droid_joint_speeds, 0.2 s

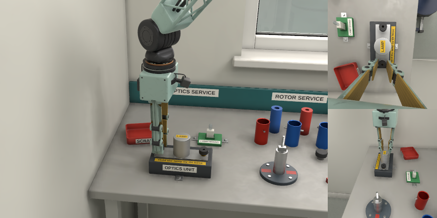R joints 39 53 83 0 44 -32, 733 -567 82, 0 0 -100, 13 99 0, 33. Torso joints 164. Base. Camera 572 499 745, 12 -88 -46, -99 -14 0

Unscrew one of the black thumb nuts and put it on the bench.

[0.00, 0.00, 0.00, -0.01, 0.00, 1.52, 0.81, 0.000, 0.000, 0.000, 0.00]
